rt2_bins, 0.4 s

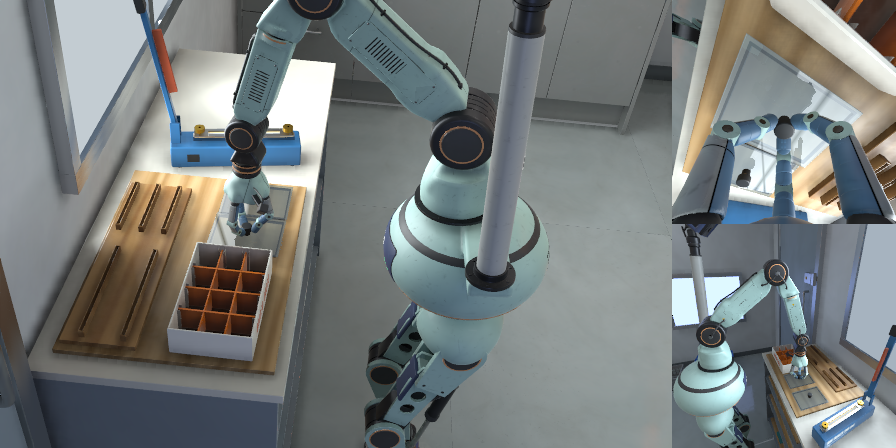R 409 -53 54, 1 0 -100, 100 -1 1, 17, tips 0 -17 146, 14 9 146, -14 8 146. Base. Camera 200 1283 1184, 1 -77 -64, -100 -7 7

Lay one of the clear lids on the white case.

0 129 142 187 128 128 128 251 128 128 128 128 128 128 128 128 128 128 128 128
